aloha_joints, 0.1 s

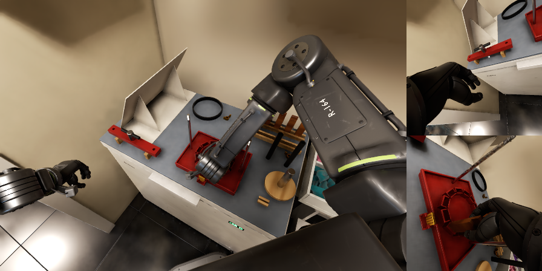R joints 95 20 -144 118 39 -77 130, 423 -163 123, -5 -25 -97, 97 -23 1, 27, tips 13 20 105, 20 59 105, 5 59 106, -8 35 53, -18 33 48. L joints 93 71 -124 124 32 -44 72, 452 261 193, 0 0 -100, -98 18 0, 14, tips 12 -26 104, 20 -53 105, 6 -53 106, -9 -33 56, -18 -33 50. Torso joints 907. Base. Head -17 52. Camera 126 -20 720, 58 -18 -79, -29 -96 0
[1.623, 1.235, -2.172, 2.169, 0.555, -0.764, 1.252, 0.18, 0.012, -0.026, 0.104, 0.020, -0.053, 0.105, 0.006, -0.053, 0.106, -0.009, -0.033, 0.056, -0.018, -0.033, 0.050, 1.657, 0.342, -2.511, 2.065, 0.673, -1.340, 2.264, 0.33, 0.013, 0.020, 0.105, 0.020, 0.059, 0.105, 0.005, 0.059, 0.106, -0.008, 0.035, 0.053, -0.018, 0.033, 0.048, 0.907, 0.000, 0.000, 0.000, -0.290, 0.913]

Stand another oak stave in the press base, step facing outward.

[1.623, 1.235, -2.172, 2.169, 0.555, -0.764, 1.252, 0.18, 0.012, -0.025, 0.105, 0.020, -0.053, 0.105, 0.006, -0.052, 0.106, -0.009, -0.033, 0.056, -0.017, -0.033, 0.050, 1.664, 0.346, -2.509, 2.067, 0.684, -1.332, 2.254, 0.33, 0.013, 0.020, 0.105, 0.020, 0.059, 0.105, 0.005, 0.060, 0.105, -0.008, 0.035, 0.055, -0.018, 0.033, 0.049, 0.907, 0.000, 0.000, 0.000, -0.288, 0.913]
